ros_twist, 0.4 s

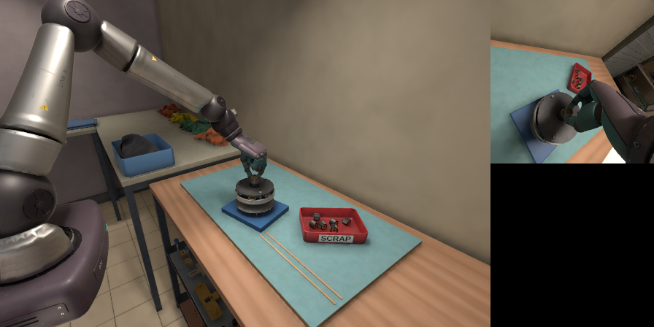R 569 180 153, 0 1 -100, 80 -60 -1, 5, tips 15 32 124, 16 60 125, 7 45 63, -10 43 55, -22 41 51. Base. Camera 273 -457 502, 35 84 -41, 92 -40 -3

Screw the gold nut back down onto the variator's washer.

twist: {linear: {x: 0.001, y: -0.001, z: 0.000}, angular: {x: -0.01, y: -0.01, z: -1.96}}
gripper: {position: 0.000}
thumb: {thumb_x: 0.000, thumb_y: 0.000, thumb_z: 0.000}
index: {index_x: 0.000, index_y: 0.000, index_z: 0.000}
middle: {middle_x: 0.000, middle_y: 0.000, middle_z: 0.000}
ring: {ring_x: 0.000, ring_y: 0.000, ring_z: 0.000}
little: {little_x: 0.000, little_y: 0.000, little_z: 0.000}
cmd_vel: {linear: {x: 0.000, y: 0.000}, angular: {z: 0.000}}
